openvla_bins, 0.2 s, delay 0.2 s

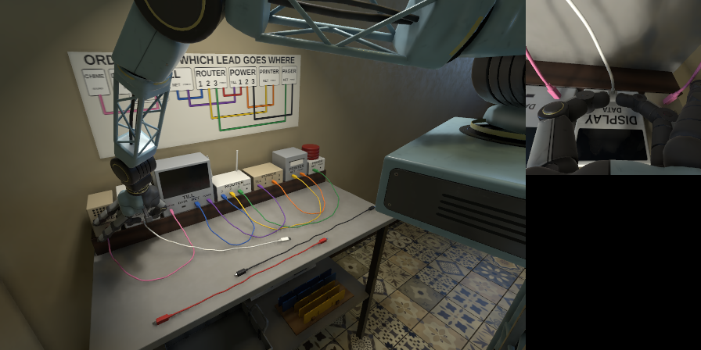R -417 156 833, -27 66 70, -82 22 -53, 8, tips 0 -18 158, 30 124 158, 0 14 160, -30 127 155. Base. Camera 1366, -2 -92 -40

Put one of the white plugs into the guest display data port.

129 129 126 128 128 128 0 128 117 134 128 128 127 128 143 138 128 129 128 128 128 128
